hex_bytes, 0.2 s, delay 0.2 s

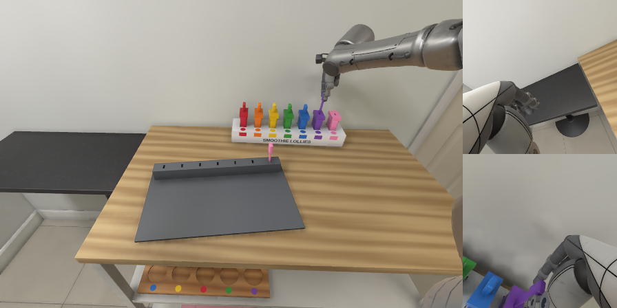R 351 354 781, 3 100 1, 17 -2 99, 8, tips 16 33 134, 19 64 136, 7 49 68, -11 47 60. L -493 221 285, 0 100 0, 31 0 -95, 104, tips 9 10 133, 25 -112 135, 7 -113 135, -11 -113 131. Base. Head -18 39. Camera 1349, 0 63 77, 100 0 0

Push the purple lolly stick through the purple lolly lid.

7FD7F591D800800800FFF800800800800800800800800800800800800800800800800800800000800800800800800800800800800800800800800800800800800
